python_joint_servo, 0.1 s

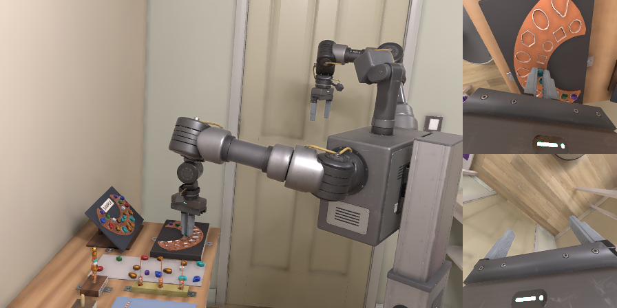R joints -24 147 28 87 -83 50 116, 479 -446 384, 0 0 -100, 0 100 0, 110. L joints 101 26 -116 90 -69 9 73, 565 236 42, 0 0 -100, 98 17 0, 11. Torso joints 691. Base. Camera -429 1326 670, 59 -77 -23, -78 -62 7
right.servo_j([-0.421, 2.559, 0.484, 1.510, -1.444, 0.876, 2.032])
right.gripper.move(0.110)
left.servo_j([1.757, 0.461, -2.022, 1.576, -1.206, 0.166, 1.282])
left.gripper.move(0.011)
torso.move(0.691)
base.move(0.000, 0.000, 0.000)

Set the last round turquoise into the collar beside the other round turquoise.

left.servo_j([1.747, 0.464, -2.024, 1.572, -1.199, 0.160, 1.276])
left.gripper.move(0.000)
